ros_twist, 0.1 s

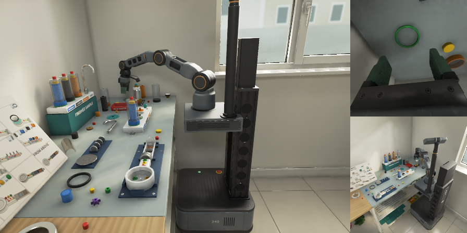R 629 -300 74, 14 1 -99, -3 100 0, 77. Base. Camera 166 1244 427, 5 -94 -35, -100 -4 -4

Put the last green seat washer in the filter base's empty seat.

twist: {linear: {x: 0.005, y: -0.001, z: -0.090}, angular: {x: 0.00, y: 0.00, z: 0.00}}
gripper: {position: 0.077}
cmd_vel: {linear: {x: 0.000, y: 0.000}, angular: {z: 0.00}}
